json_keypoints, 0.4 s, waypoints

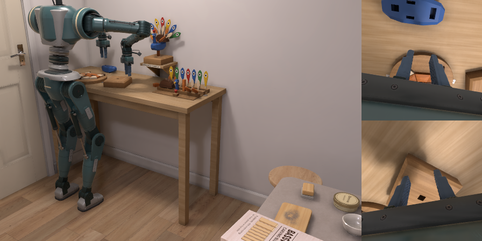R 363 -220 76, -1 1 -100, -46 -89 0, 46. L 478 122 141, 0 0 -100, -12 -99 0, 31. Base. Camera -1414 -1844 643, 78 52 -36, 56 -83 0
{"right": {"points": [364.1, -220.1, 195.9, 377.9, -190.4, 75.9, 347.4, -248.7, 76.0]}, "left": {"points": [478.1, 122.2, 261.3, 474.9, 97.0, 141.3, 481.1, 147.8, 141.3]}, "base": [0.0, 0.0, 0.000]}

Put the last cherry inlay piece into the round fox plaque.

{"right": {"points": [399.1, -377.0, 180.5, 410.9, -345.6, 60.7, 384.7, -406.0, 60.4]}, "left": {"points": [478.4, 122.3, 261.5, 475.2, 97.1, 141.5, 481.4, 147.9, 141.6]}}
